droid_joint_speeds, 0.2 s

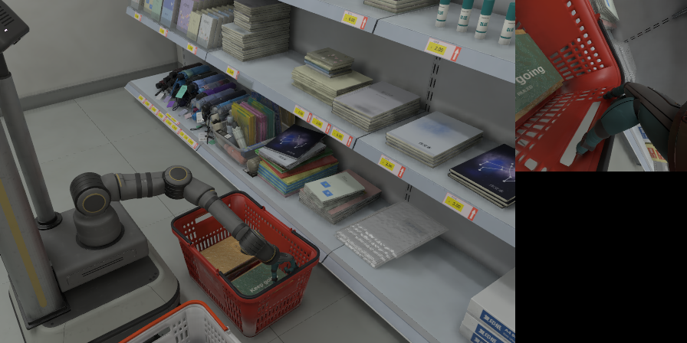R joints 7 93 -72 71 -51 -57 76, 519 -381 232, 2 -28 -96, 100 3 1, 60, tips 12 -9 102, 14 92 103, 5 36 62. Torso joints 13. Base. Camera -176 -1214 1378, 47 68 -56, 82 -57 0

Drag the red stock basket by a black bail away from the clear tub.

[0.45, 0.11, -0.13, -0.67, -0.13, 0.09, 0.25, 0.27, 0.005, 0.001, 0.004, -0.004, -0.007, 0.005, 0.000, 0.000, 0.000, -0.015, 0.000, 0.000, 0.00]
